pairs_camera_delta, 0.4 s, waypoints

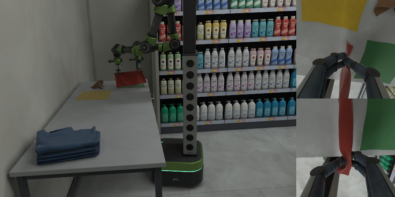R -83 -248 2413, 4 95 30, -12 -29 95, 0, tips 0 -6 141, 12 9 145, -12 9 145. L -269 -232 2396, 4 96 29, -11 -28 95, 0, tips 0 4 140, 12 -7 144, -12 -7 144. Base. Camera 1452, -4 -95 -30

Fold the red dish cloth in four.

R: position x=-3 y=+31 z=-39 rotation rx=+0.0 ry=-0.8 rz=+0.0 thumb thumb_x=+0 thumb_y=+17 thumb_z=-9 index index_x=+0 index_y=-17 index_z=-8 middle middle_x=+0 middle_y=-17 middle_z=-8 | L: position x=-4 y=+24 z=-29 rotation rx=+0.2 ry=+0.4 rz=+0.2 thumb thumb_x=+0 thumb_y=-16 thumb_z=-10 index index_x=+0 index_y=+16 index_z=-8 middle middle_x=+0 middle_y=+16 middle_z=-8 | base forward=+0 left=+0 turn_left=+0.0
